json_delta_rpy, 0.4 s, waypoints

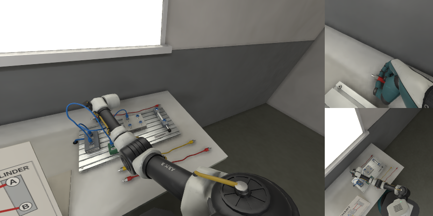R 740 -129 2, 5 38 -92, 99 -11 1, 2, tips 18 35 105, 18 59 106, 7 43 71, -10 40 63, -21 39 57. Base. Head -41 36. Camera 114 -60 565, 55 -53 -65, -65 -76 7

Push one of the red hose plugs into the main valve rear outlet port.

{"arm": {"position": {"x": -5.8, "y": -33.7, "z": 80.9}, "rotation": {"roll": -5.3, "pitch": -4.8, "yaw": 3.7}, "grip": 0.00, "thumb": {"thumb_x": 0.5, "thumb_y": 8.9, "thumb_z": -3.2}, "index": {"index_x": 2.0, "index_y": -9.8, "index_z": -3.5}, "middle": {"middle_x": 0.0, "middle_y": 0.1, "middle_z": -5.1}, "ring": {"ring_x": 0.1, "ring_y": 0.9, "ring_z": -4.9}, "little": {"little_x": 0.2, "little_y": 0.1, "little_z": -3.9}}, "base": {"forward": -0.1, "left": 0.0, "turn_left": 0.0}}
